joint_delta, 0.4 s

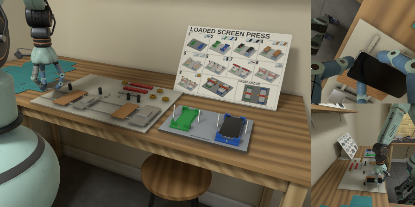R joints -32 32 113 -4 30 35, 357 246 68, -4 1 -100, 100 1 -4, 47, tips 0 -24 145, 32 15 146, -32 15 147. Torso joints 289. Base. Camera -289 -496 424, 83 37 -42, 42 -91 3

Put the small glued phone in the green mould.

R609429564515503379485t500510496i475492491m525492491
